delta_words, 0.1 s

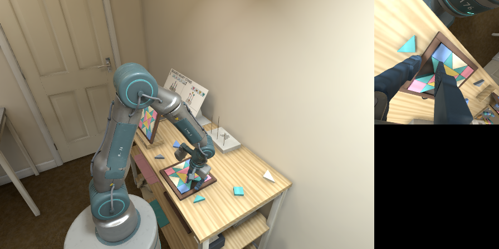R 5 769 689, -22 96 17, -77 -28 57, 35. Base. Camera 840, -1 55 84, 100 1 0

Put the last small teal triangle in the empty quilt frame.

R right 22 down 11 near 24 tipnear 1 cw 23 tipright 1 B500500500
